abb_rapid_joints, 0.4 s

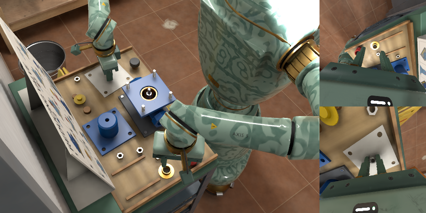R joints 113 41 -108 108 -112 93 -131, 484 -179 30, 0 0 -100, -19 -98 0, 19. L joints 138 41 -123 99 145 -96 128, 511 236 144, -1 0 -100, 78 -63 -1, 42. Torso joints 256. Base. Camera 742 456 898, -33 -42 -84, -83 55 4
T_ROB_R: MoveAbsJ [113.2,40.6,-108.2,108.3,-111.9,92.5,-131.0], vmax, fine, tool0;
T_ROB_R: g_MoveTo 18.9;
T_ROB_L: MoveAbsJ [137.9,41.4,-122.9,99.3,145.1,-96.2,128.0], vmax, fine, tool0;
T_ROB_L: g_MoveTo 42.4;
Set_torso [256.0];
Set_base [0.0,0.0,0.0];

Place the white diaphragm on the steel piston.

T_ROB_R: MoveAbsJ [120.9,40.6,-106.0,107.4,-107.2,99.8,-135.8], vmax, fine, tool0;
T_ROB_R: g_MoveTo 0.0;
Set_base [-0.1,0.1,0.0];
